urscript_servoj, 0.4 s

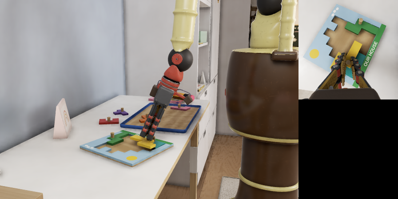R joints -58 42 28 103 55 -19 -14, 384 434 59, 38 11 -92, 28 -96 0, 13. Torso joints 247. Camera -53 1347 400, 42 -88 -22, -91 -42 -1
servoj([-1.0162, 0.7373, 0.4809, 1.7980, 0.9583, -0.3256, -0.2393])
rq_move(230)
set_torso([0.247])

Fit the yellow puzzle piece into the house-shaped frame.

servoj([-1.0081, 0.7452, 0.4944, 1.7816, 0.9299, -0.3257, -0.2269])
rq_move(242)
